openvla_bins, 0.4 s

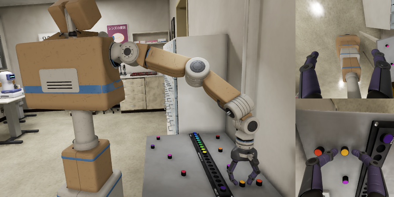R 363 317 768, 6 97 22, -100 5 4, 33, tips 0 -25 146, 0 25 147. L -266 -100 1371, 6 97 22, 96 1 -29, 126, tips 0 75 146, 0 -74 147. Base. Camera 523, -6 -97 -22

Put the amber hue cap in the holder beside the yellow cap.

128 128 128 128 128 128 45 128 133 128 128 124 128 128 128 128 128 128 128 255 128 128 128 128 128 128 128 128 128
